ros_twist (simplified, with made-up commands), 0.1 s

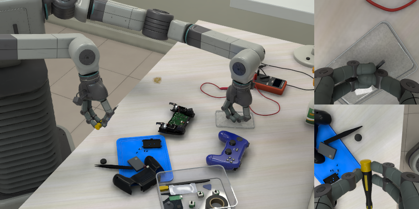R 556 261 856, 17 8 -98, -71 -68 -18, 10, tips 0 -14 144, 12 13 146, -12 13 146. L 588 730 751, 0 0 -100, 91 41 0, 0, tips 0 -3 124, 12 4 127, -12 1 128. Camera 1587 58 1738, -74 28 -62, 35 94 1

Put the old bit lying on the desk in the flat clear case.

right_twist: {linear: {x: 0.003, y: -0.002, z: -0.084}, angular: {x: 0.00, y: 0.00, z: 0.00}}
right_gripper: {position: 0.000}
right_thumb: {thumb_x: 0.000, thumb_y: 0.000, thumb_z: 0.000}
right_index: {index_x: 0.000, index_y: 0.000, index_z: 0.000}
right_middle: {middle_x: 0.000, middle_y: 0.000, middle_z: 0.000}
left_twist: {linear: {x: -0.004, y: 0.001, z: -0.002}, angular: {x: 0.00, y: 0.00, z: 0.00}}
left_gripper: {position: 0.007}
left_thumb: {thumb_x: 0.000, thumb_y: 0.026, thumb_z: 0.002}
left_index: {index_x: 0.000, index_y: -0.023, index_z: 0.000}
left_middle: {middle_x: 0.000, middle_y: -0.027, middle_z: 0.001}
